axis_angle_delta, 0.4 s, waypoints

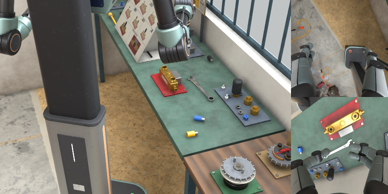R 362 -304 156, 0 -1 -100, 99 15 -1, 43, tips 0 -31 131, 12 29 131, -12 29 131. L 332 270 195, 25 8 -97, -1 -100 -8, 126, tips 0 75 145, 12 -74 147, -12 -74 147. Base. Camera -1138 -524 1043, 78 20 -59, 24 -97 -1

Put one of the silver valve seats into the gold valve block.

right position: -4.9 -10.9 0.0; rotation: 0.01 -0.01 1.00 29.0; gripper: 2.6; thumb: 0.0 0.9 -0.2; index: 0.0 -0.9 -0.1; middle: 0.0 -0.9 -0.1
left position: 0.0 -0.1 0.0
base: 0.0 0.0 0.0
